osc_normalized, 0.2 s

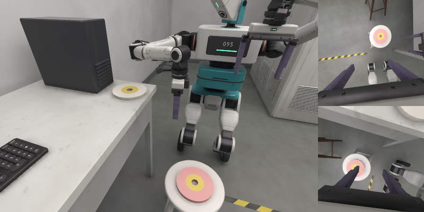R 452 -187 779, 1 1 -100, -99 -13 -1, 90. L 418 98 984, 0 0 -100, 0 -100 0, 128. Camera 1083 -83 1191, -82 -25 -52, -30 96 1

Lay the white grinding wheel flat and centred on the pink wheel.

[-0.082, -0.156, 0.232, 0.003, 0.003, -0.061, -0.40, 0.000, 0.000, 0.000, 0.000, 0.000, 0.000, -1.00]
